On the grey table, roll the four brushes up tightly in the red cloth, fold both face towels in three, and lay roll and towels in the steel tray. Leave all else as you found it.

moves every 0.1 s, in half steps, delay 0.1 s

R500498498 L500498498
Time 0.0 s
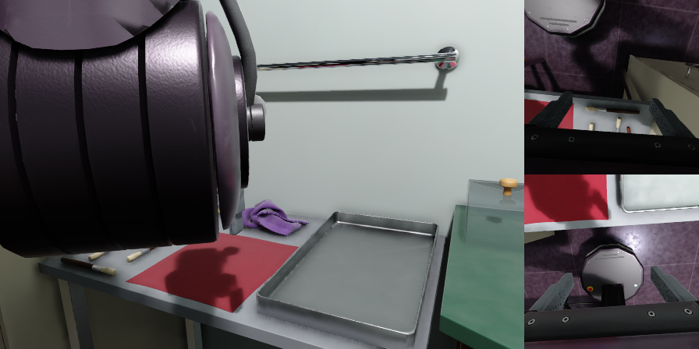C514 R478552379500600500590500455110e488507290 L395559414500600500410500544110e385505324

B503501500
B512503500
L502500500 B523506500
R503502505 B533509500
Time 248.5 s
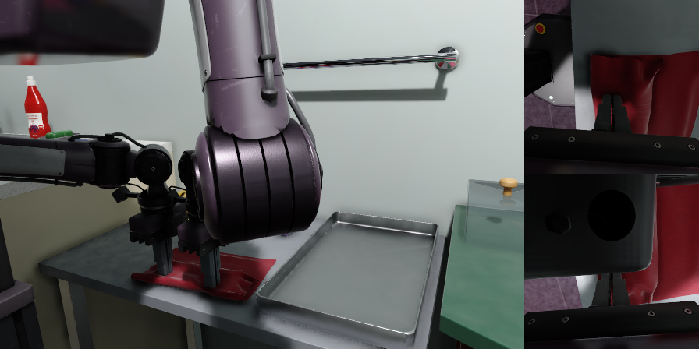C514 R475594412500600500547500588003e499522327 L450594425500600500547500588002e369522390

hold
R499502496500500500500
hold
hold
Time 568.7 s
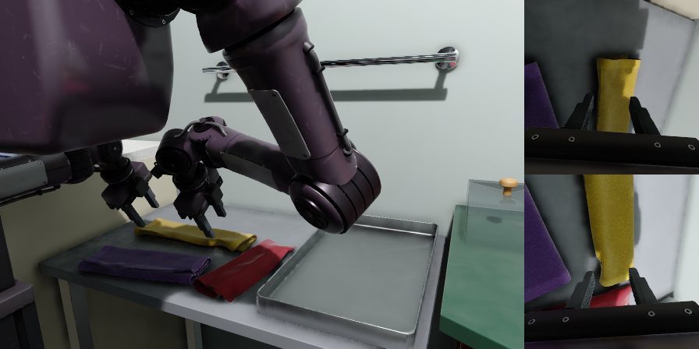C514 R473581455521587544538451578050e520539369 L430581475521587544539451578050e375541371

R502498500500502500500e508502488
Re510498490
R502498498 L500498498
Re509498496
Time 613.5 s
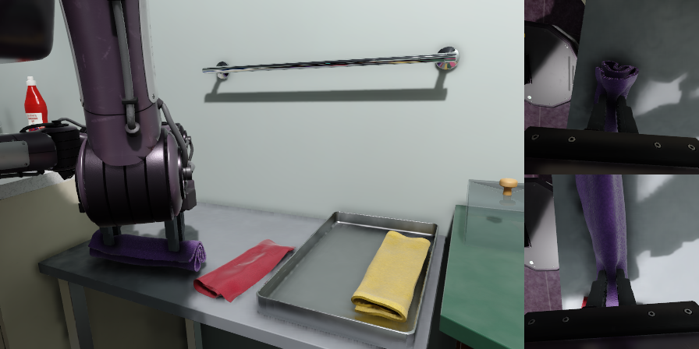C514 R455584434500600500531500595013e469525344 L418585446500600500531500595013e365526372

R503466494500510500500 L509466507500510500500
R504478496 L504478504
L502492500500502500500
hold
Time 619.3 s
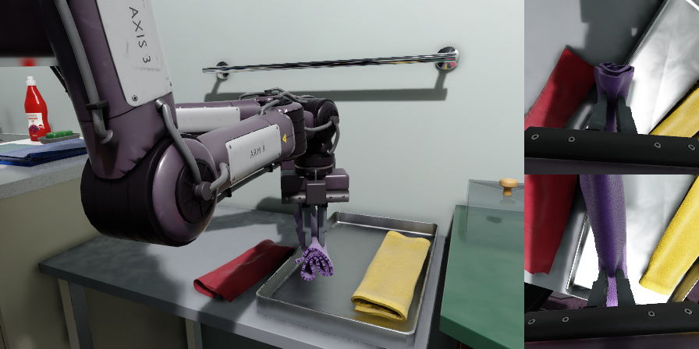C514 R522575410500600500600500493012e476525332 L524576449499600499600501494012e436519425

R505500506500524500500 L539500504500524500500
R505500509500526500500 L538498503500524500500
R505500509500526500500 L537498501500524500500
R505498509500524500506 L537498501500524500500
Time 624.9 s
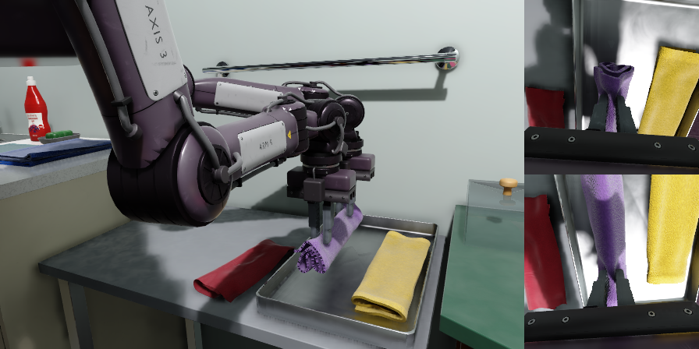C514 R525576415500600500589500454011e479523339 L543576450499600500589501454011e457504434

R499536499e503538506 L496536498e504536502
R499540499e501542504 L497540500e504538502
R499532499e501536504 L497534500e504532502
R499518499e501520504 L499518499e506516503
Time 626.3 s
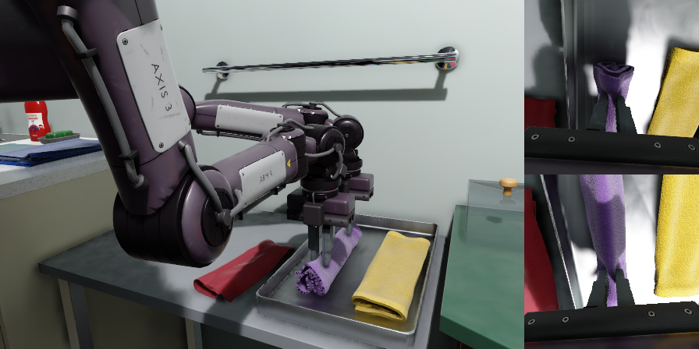C514 R525587415500600500589500454011e479533339 L543587450499600500589501454011e457514433

R493510501 L493510501501502499500
R493510501 L493510501
R493510501 L493510501
R493510501500502500500 L493508501
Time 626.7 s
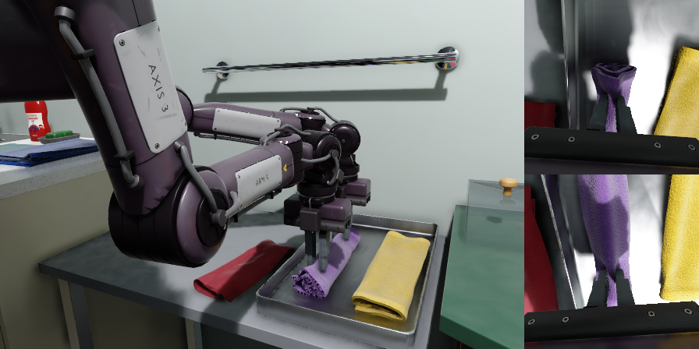C514 R524590416500600500589500454011e478533339 L541590450500600500589501454011e456515434

hold
L497502500
hold
hold
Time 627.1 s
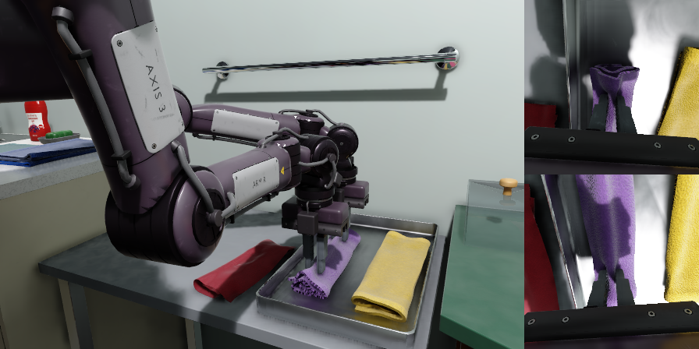C514 R523591416500600500588500453011e477533340 L541591451500600500589501454011e455515434

hold
hold
hold
Re500502494
hold
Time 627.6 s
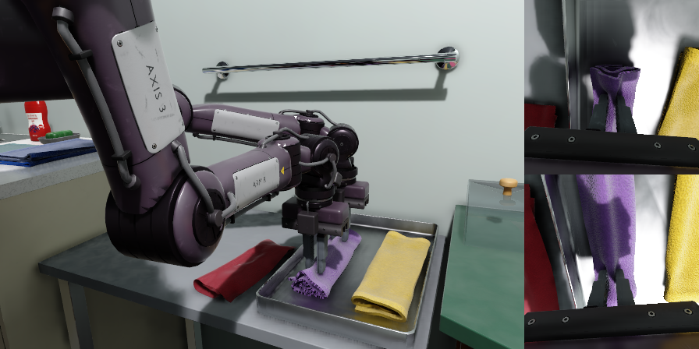C514 R523591416500600500588500453011e477533340 L541591451500600500589501454011e455515434

hold
Re500500497
hold
hold
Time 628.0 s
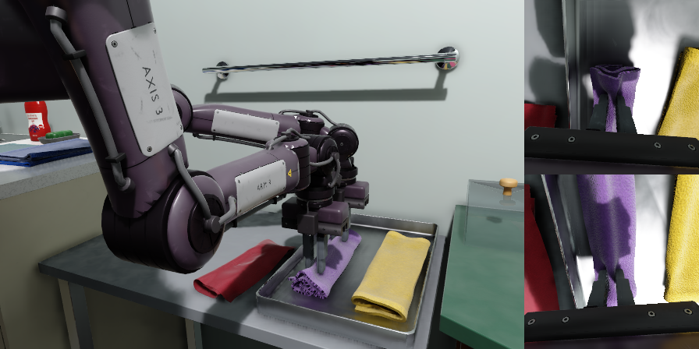C514 R523591416501600500588499453011e477533338 L541591451500600500589501454011e455515434

hold
R499488499497500497500 L499486499496500496500
R497478500495500491500 L496474498495500491500
R497474500495500489500 L494474500495500489500
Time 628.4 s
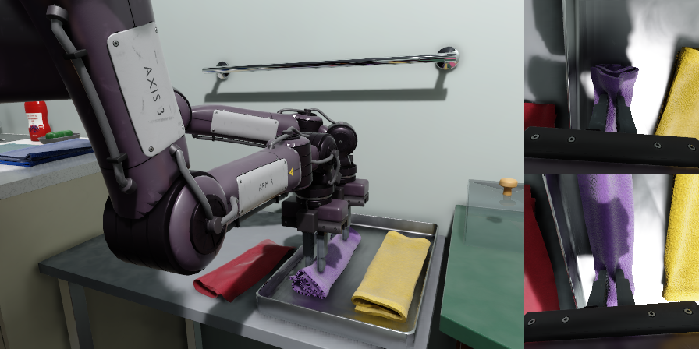C514 R523589416502600499588498453011e477534337 L541589451502600498589498454011e455516434

R494476500495500489500 L494476500495500489500
R494482500493500490500e517496503 L493480501495500489500
R493488501493500490500 L493486501495500489500
R491492503492500486500 L491494503492500486500
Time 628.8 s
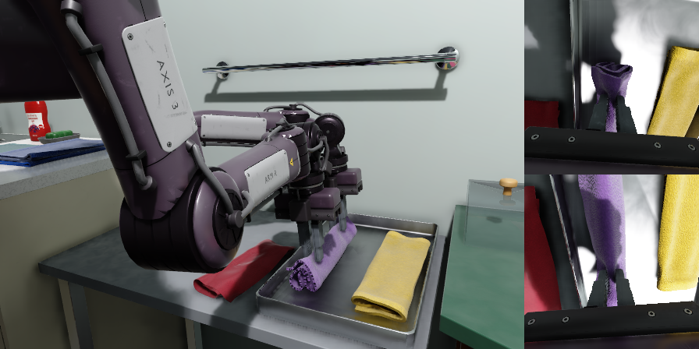C514 R522585417510599494588488454011e482533336 L540585451510599495588488454011e449521432

R490496504491500481500 L490496504491502481500
R486498505491500481506 L486498505492502480500
R481498507491500481500 L481498507491500481506
R480498508491498481500 L480498508489500480500
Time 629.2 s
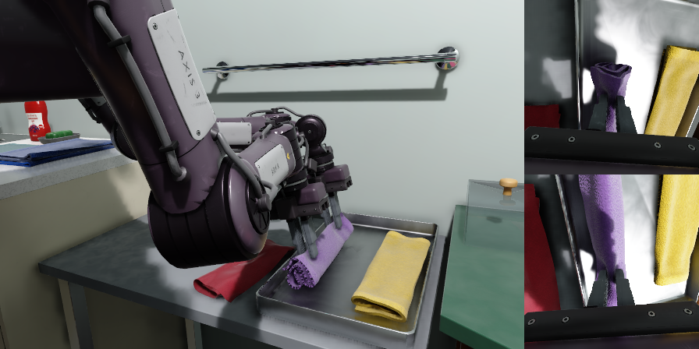C514 R519585418523596488586474455011e488532336 L538585452523597488585474455011e443525429

R480498508492498483500 L480498508491500481500
R487498504495500489500 L486498505495500489500
hold
hold
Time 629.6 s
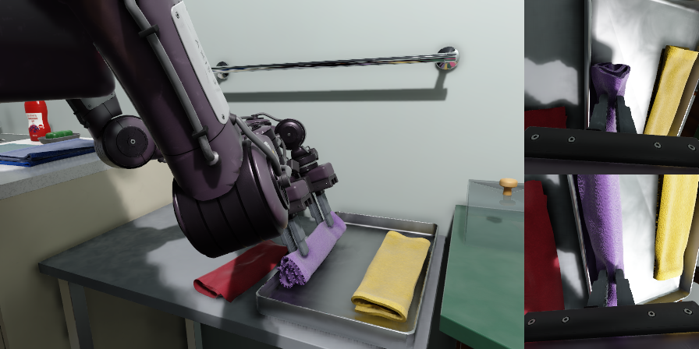C514 R516584419534593483582462457011e493530338 L534584454534593483582462457011e438529425

hold
hold
hold
hold
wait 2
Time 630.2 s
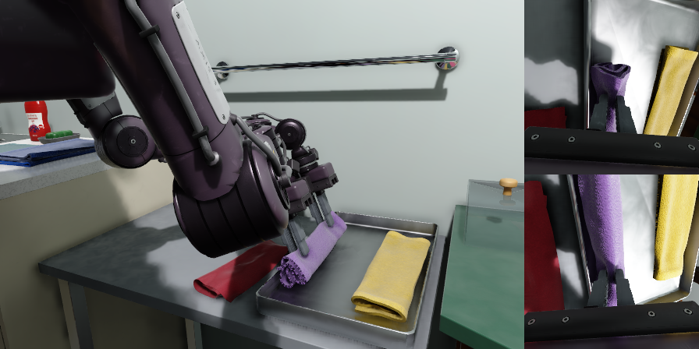C514 R516584419533593483582463457011e493530338 L534584454533593483582463457011e438529425

R500506497 L500504497500498500500
R503510494501500499500 L504510496
R507510493 L509510495501498499500
R512506492 L512504492
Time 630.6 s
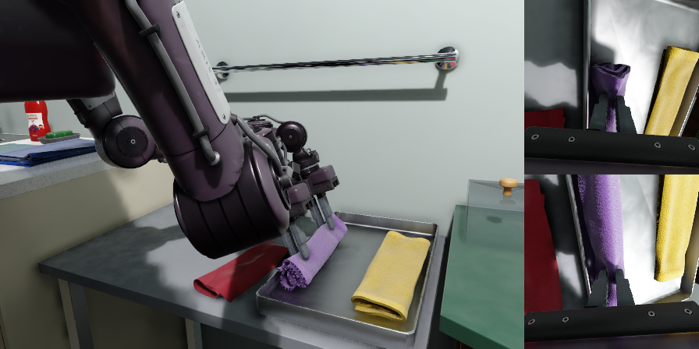C514 R517586419534593484582463457011e493530338 L535586454533593483583463458011e438528426

R513504490 L513502490
R514502489 L514502492
R516502491 L514502492
R514504492 L513502493
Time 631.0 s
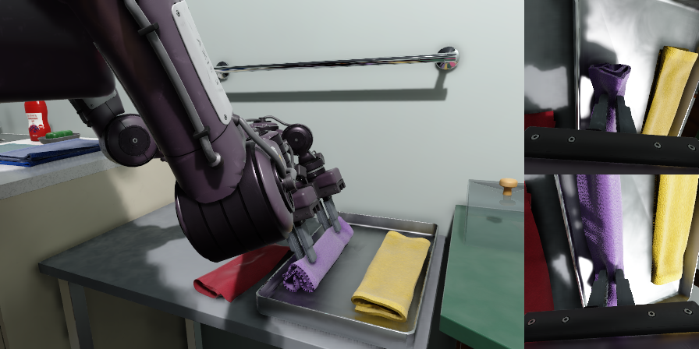C514 R520587417533593484582463457011e494530336 L538587452534593484583463458011e439528427

R512504492 L512502492
R512502492 L512502492
R512502492 L512502492
R510502493 L510502493
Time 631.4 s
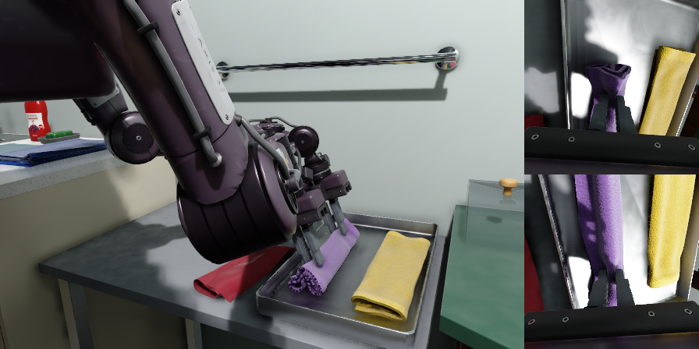C514 R523588416533593484582463457011e494530335 L541588451534593484583463458011e441527428

R506500495
hold
hold
L499498499
hold
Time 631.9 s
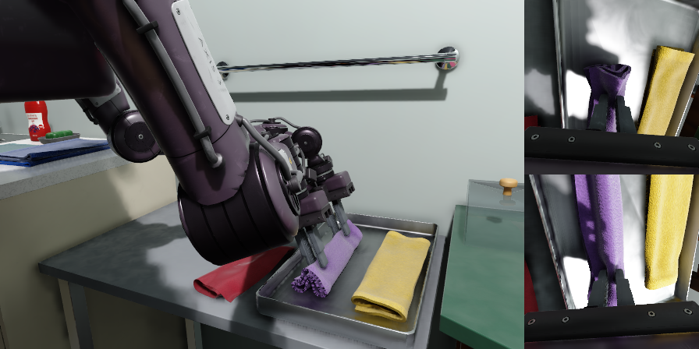C514 R524589415533593484582463457011e495530335 L542589450534593484583463458011e442526429

hold
hold
L501498499
hold
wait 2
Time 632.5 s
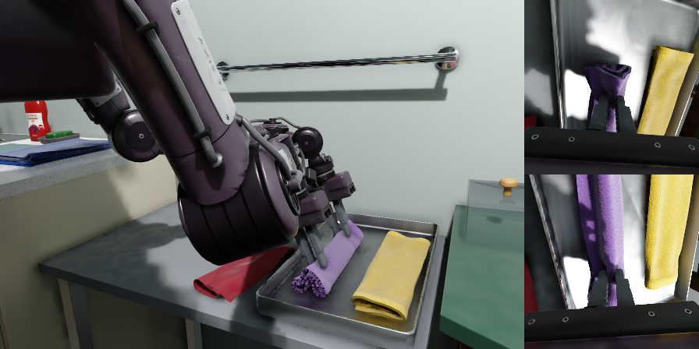C514 R524589415534593484582463457011e495530335 L543589450534593484583463458011e442526429

hold
R499502499 L496500501
R496504498499500499500 L494504500
R494506500 L494506500499502499500
R496506501 L493504501
R496506501501502504500 L494504503501500504500
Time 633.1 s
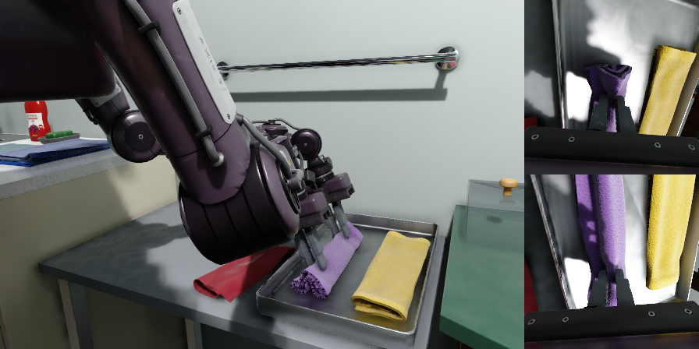C514 R524589415534593483582462457011e495529335 L542589450534593484582463457011e442526429

R494506500503502509500 L493506501504500510500
R494506500504500510500 L493506501505500511500
R494506500505500509500 L493506501505500509500
R494504500 L494504500504500504500
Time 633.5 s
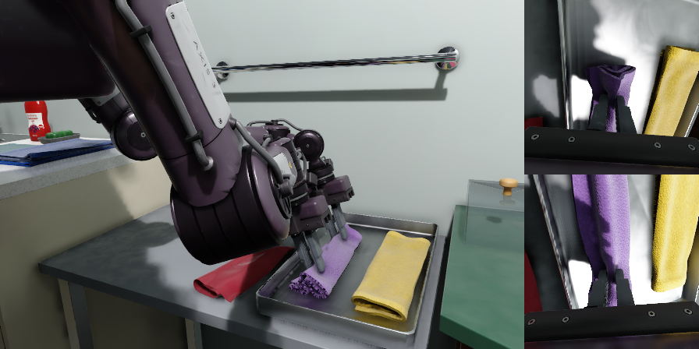C514 R523591416529594485584467456011e492530335 L541591451529595485584468456011e443525430

R497502497501500501500 L497500500
L499498499501500501506
hold
R499498499 L499498499500500500500
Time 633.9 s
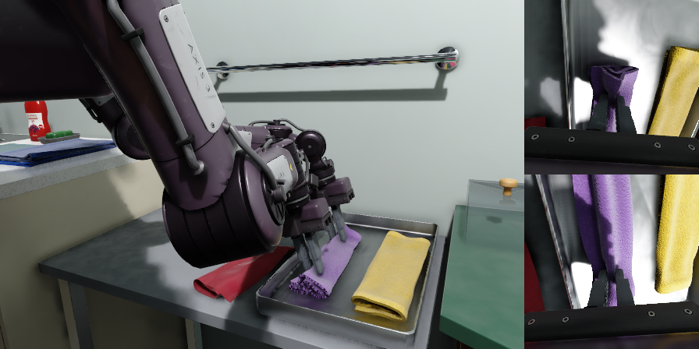C514 R523592416527595486584470456010e491531335 L541592451527595487585470456011e443525431

hold
hold
hold
hold
R499500499505500509500 L499500499504500507500
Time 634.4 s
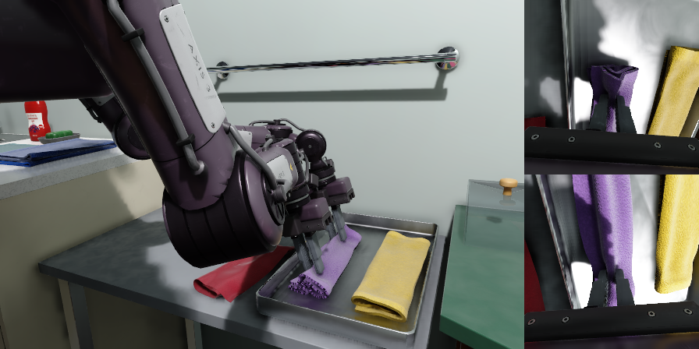C514 R523592416527595486584470456010e491531335 L541592451526596487585471456011e443525431

R499502499509500519500 L499502499508500517500
R497502500511500520506 L499502499511500520500
R497502500511500520500 L499502499511500520500
R499504499511500520500 L499504499511500520500
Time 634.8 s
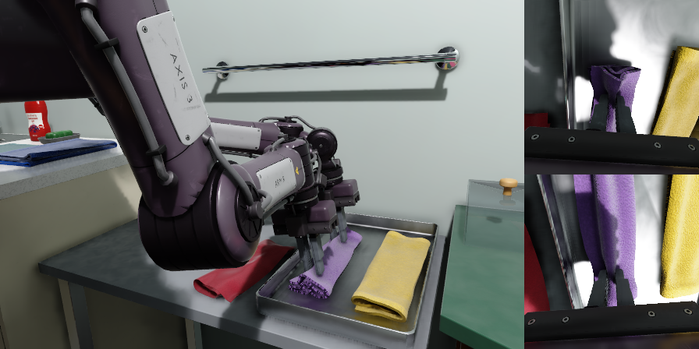C514 R523592416515599492587483454010e486532335 L541592451515599492587483454010e447522432

R497504500509498519510 L499504499509500519510
R497504500508500517500 L497504500509500516500
R497506500507500513518 L494506500507500513518
R496506498504500507500 L494506500504500507500
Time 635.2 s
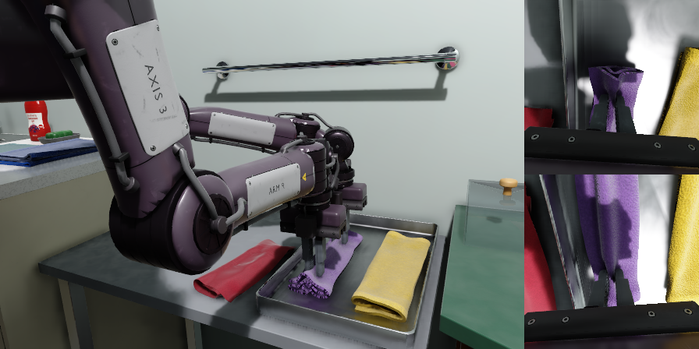C514 R523593416501600499589499454015e479533337 L541593451502600499589498454018e454517434

R499504499501500501514 L497504500501500501511
R499504499 L499502499500500500500
R499504499500500500509 L499502499500500500508
R500504497 L499502499
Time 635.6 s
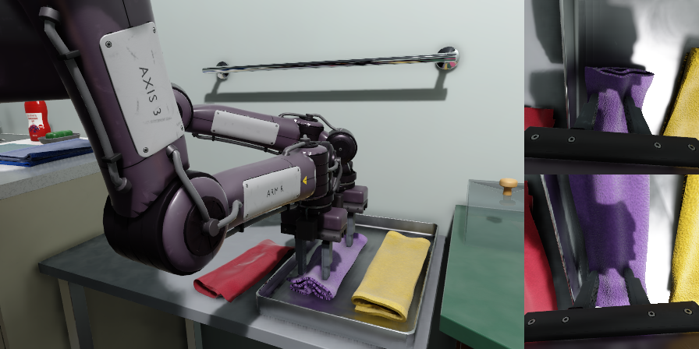C514 R522594417500600501589501454042e478533338 L541594451500600500589500454042e456515434

R500504497500500500508 L499502499500500500508
R500504497
R500504497
L497502497
R500504497
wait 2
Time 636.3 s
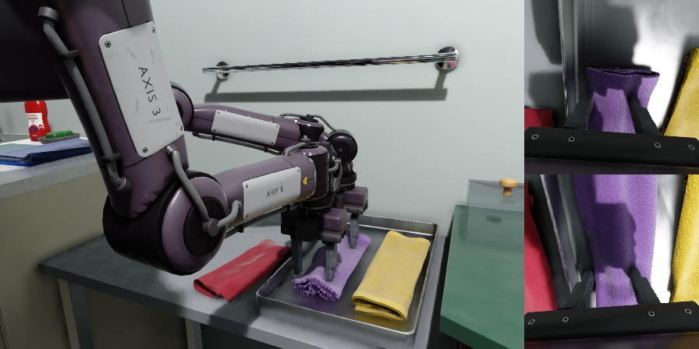C514 R522594417500600501589501454052e478533338 L541594451500600500589500454051e456515435

R500494497497502500500 L497490497
R502486496 L497480497
R502484496 L499480499
R502486496499500499496 L500482497500500500496
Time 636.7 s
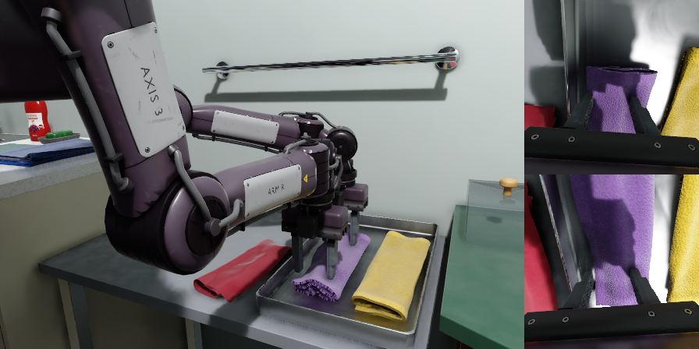C514 R522593416500600500589500454052e478533338 L541593451500600500589500454051e455515434

R504490496 L503488494
R511492495 L507492493
R513494493 L510496493
R510498493500500500496 L507498493500500500496
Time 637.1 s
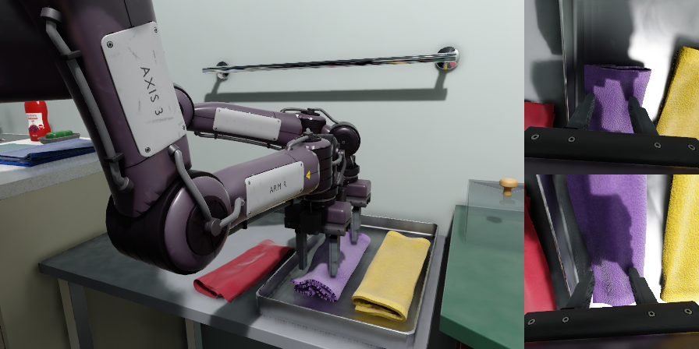C514 R524591415500600499589500454048e478533338 L542590450500600500589500454047e456515434

R506502495 L503500494
R501504499 L500502497
R499510499 L497508500
R499514499 L496512498
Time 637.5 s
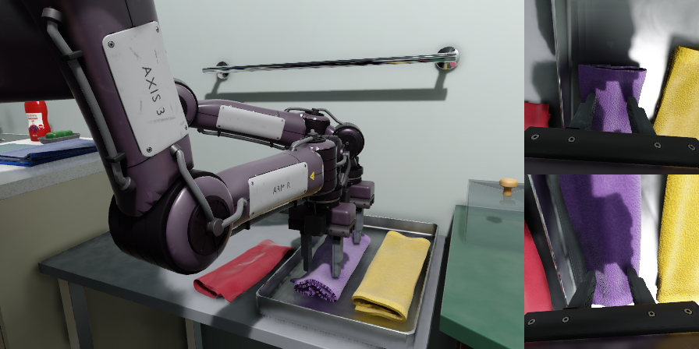C514 R526591415500600499589500454044e479533338 L543591449500600500589500454043e458513434

R499510499 L497508500
hold
hold
hold
hold
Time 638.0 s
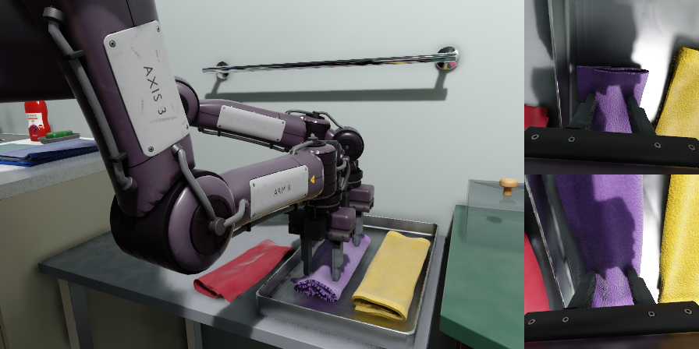C514 R526593415500600499589500454044e479533338 L543593450500600500589500454043e459512434

hold
L494498497
hold
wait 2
L497500500
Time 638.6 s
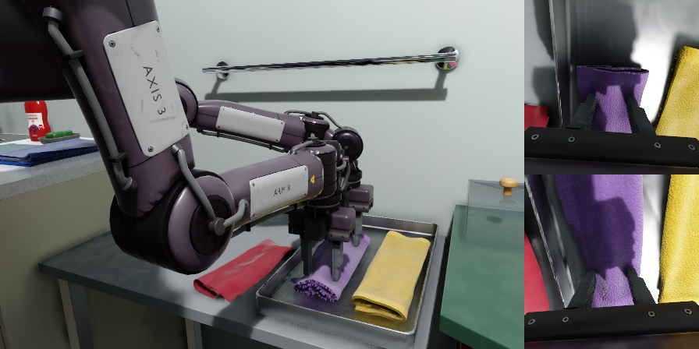C514 R526593415500600499589500454044e479533338 L543593449500600500589500454043e458513434

R497502500 L499502499
R497506500503500500500 L499506499
R497506500 L499506499501500499500
R499504499 L497504500
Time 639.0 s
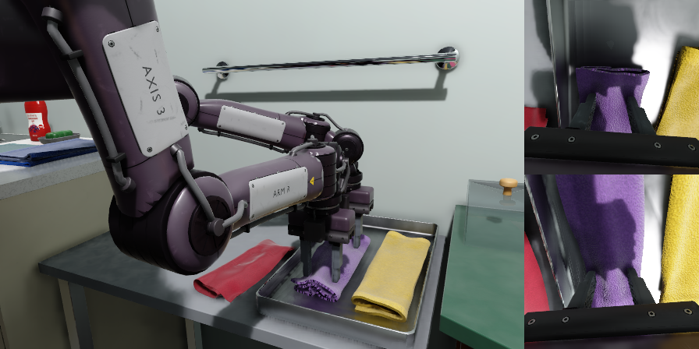C514 R525594415500600500589500454044e479533338 L543594449500600500589500454043e459512434

hold
L497502500
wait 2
R497502500
hold
R499504499 L496502498
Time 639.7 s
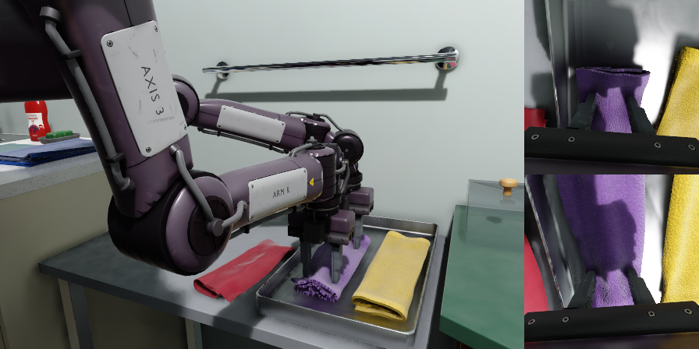C514 R525594415500600500589500454044e479533338 L543594449500600500589500454043e459512434

hold
R497502500500500500506 L494504500500500500507
R496502501 L493504501
R493502501500500500512 L491502503500500500513
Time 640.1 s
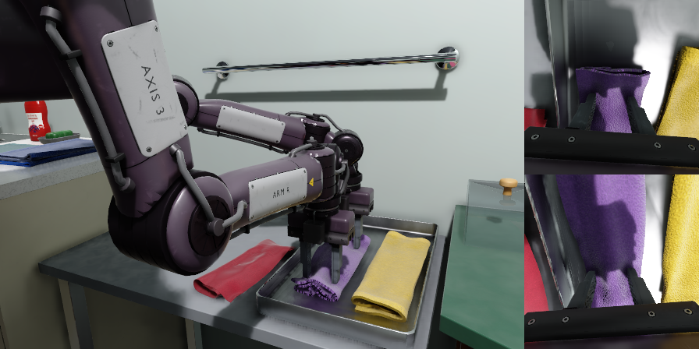C514 R525595415500600500589500454044e479533338 L543594449500600500589500454043e459512434

R491502503 L489504502
R491502503501500501510 L487504504500500500515
R491502503 L489504502
R491500503 L490504501
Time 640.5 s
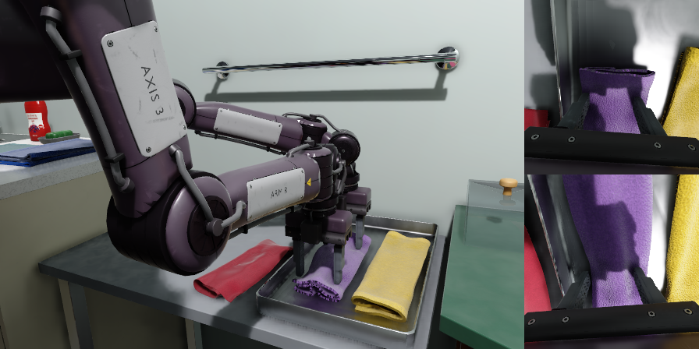C514 R524595416500600501589500454062e479533337 L542595450501600500589500454062e457513434

hold
L493504501
hold
R497502500
hold
R497502500
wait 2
R497494500499500501500 L492496500
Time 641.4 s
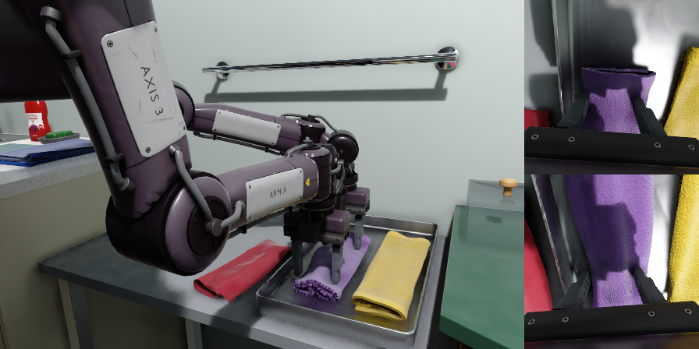C514 R523595416500600501589500454062e478533338 L542595450501600500589499453062e457514435

R496486498 L490488501500498503500
R496480498 L491482503
R497480500500500500496 L493478501500500503496
R494480503 L492478500
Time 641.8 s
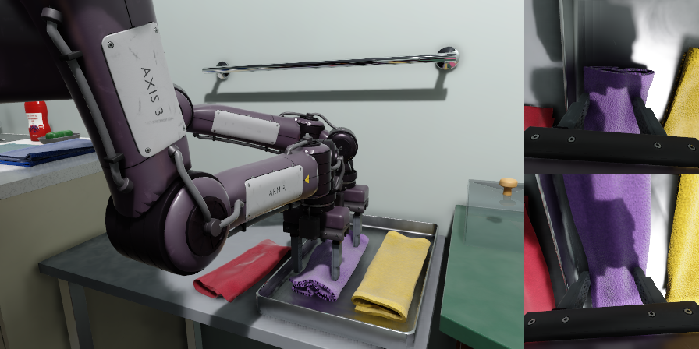C514 R523592416500600500589500454062e478533338 L541593451500600500589500454062e455515434

R491478503 L493478501
R490482504 L489482502
R487486504500500500496 L486486505500500500496
R487492504 L484492507
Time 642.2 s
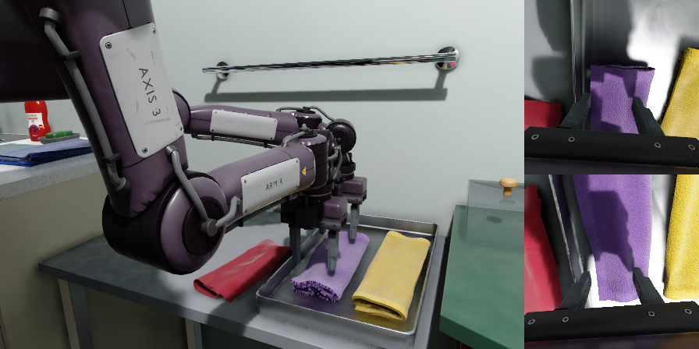C514 R522588417500600500589500454058e477533338 L539589451499600500589501454058e454517434

R489498505500500500496 L486498505500500500496
R490502504 L487502504
R493502501500500500496 L490502504500500500496
R494508500 L493506501
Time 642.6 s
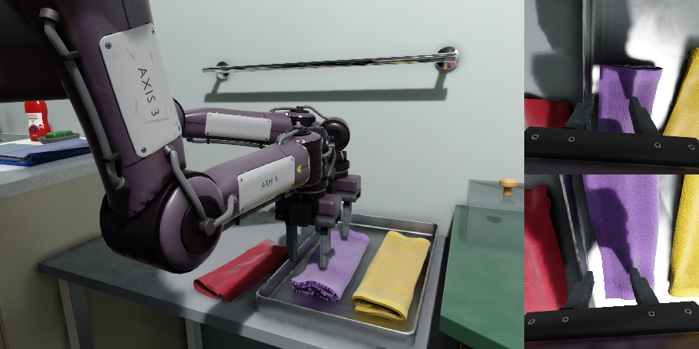C514 R520588418500600500589500454050e476533339 L537588453499600500589501454050e451519434

R497514500500500500496 L496512498500500500496
R499520499 L499520499
R500524497500500500496 L499522499500500500496
R500516497 L499514499
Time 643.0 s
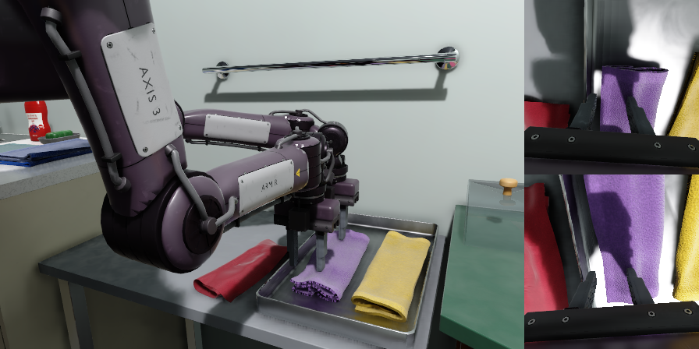C514 R519591418499600499589500454042e477533338 L536591453499600500589501454042e451519435

R499504499500500500496 L499504499501500499496
hold
R499500499500500500496 L496500498500500500496
hold
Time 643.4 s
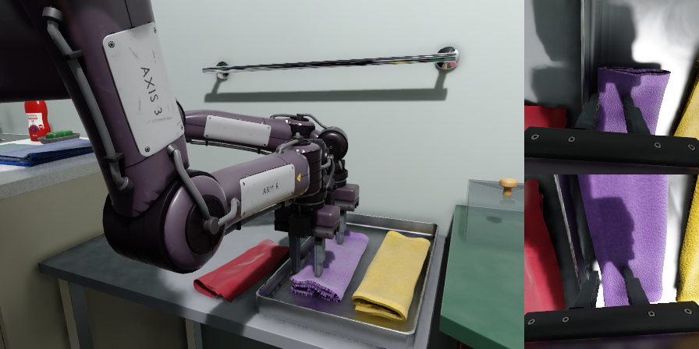C514 R519593418499600499589500454034e477533338 L536593453499600500589501454034e451518435

R499498499500500500496 L499498499500500500496
R499500499 L499500499
R499504499501500499496 L499504499500500500496
R500508500 L500506497
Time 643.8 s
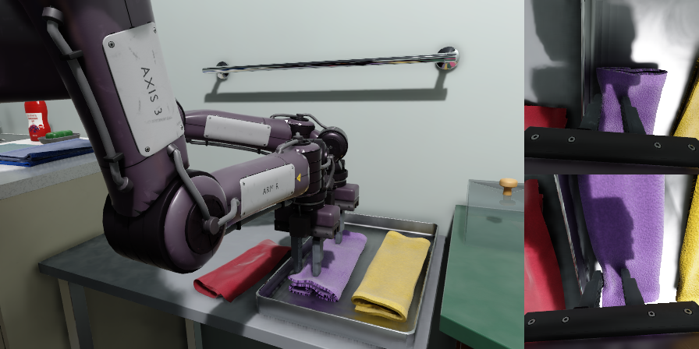C514 R519593418499600499589500454026e477533338 L536593453499600500589501454026e451518435

R501510499500500500496 L500508497499500499496
R501510499500500500500 L500510497
R499508499500500500496 L499508499500500500496
R499498499 L497498500
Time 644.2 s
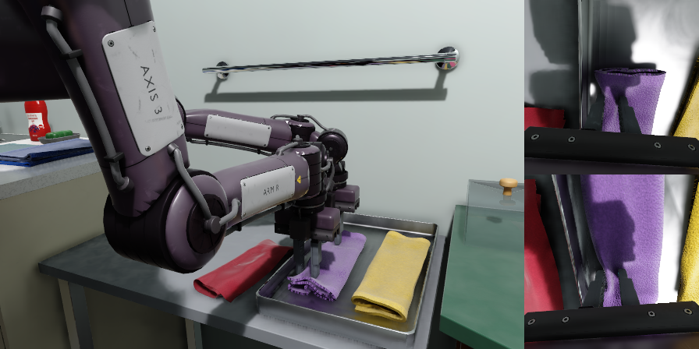C514 R519594418500600500589500454019e478533338 L537594453500600499589499454018e452518435

R499498499499500501496 L494498500501500501496
hold
R499502499500500500497 L496502498500500500497
hold
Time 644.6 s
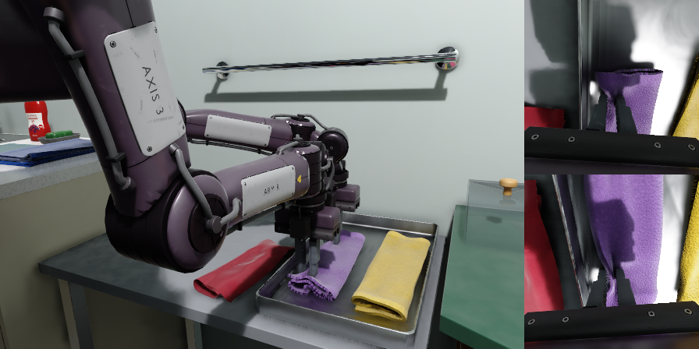C514 R519594418500600499589500454012e478533338 L537593453500600500589500454012e452518435

R499502496500500500497 L496502498500500500497
hold
hold
L494504500
R499500496500500500497 L493504498501500501500
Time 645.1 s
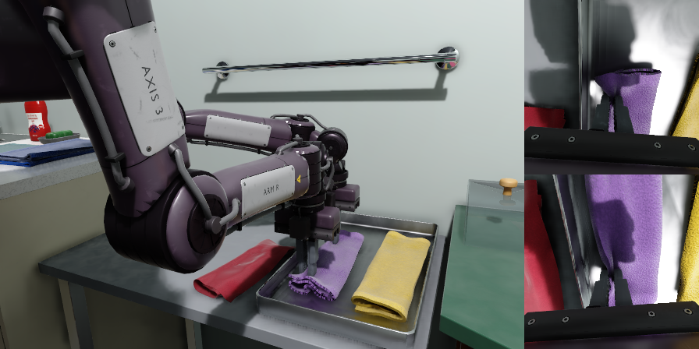C514 R519594418500600500589500454007e478533338 L537593453500600500589500454006e452518435

R497500494501500501506 L494502497
R497498494500500500506
R499496496499500499500 L497498497499500499500
R499492496497500497500 L499494499497500497500
